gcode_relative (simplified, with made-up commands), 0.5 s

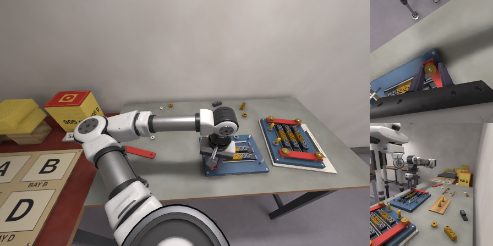R 507 -161 58, 1 0 -100, 34 94 0, 34. Base. Camera 250 -12 552, 70 -11 -71, -15 -99 0

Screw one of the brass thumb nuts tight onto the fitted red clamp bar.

G91 G1 X-0.5 Y0.5 Z-0.4 A-0.3 B0.3 C63.2 S34.2
